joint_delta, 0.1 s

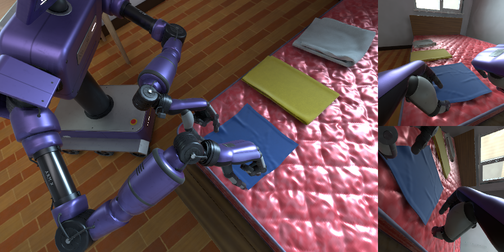R joints 70 55 -38 111 38 -66 -12, 950 -504 499, 42 -45 -79, 74 67 0, 33, tips 26 41 218, 27 124 220, 11 76 130, -17 71 116, -37 68 104. L joints 93 -15 -83 89 13 -109 140, 775 -305 497, 40 -43 -81, -74 -68 -1, 33, tips 27 -40 218, 27 -123 219, 11 -76 130, -17 -70 115, -37 -68 104. Torso joints 12. Camera 836 -744 1363, -16 48 -86, 99 8 -13

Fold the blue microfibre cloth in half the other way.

R479486489493466518511499t500500500i499500500m500500500r500500500l501500500 L514523457507530533544499t500500500i500500500m500499499r500500499l501500500
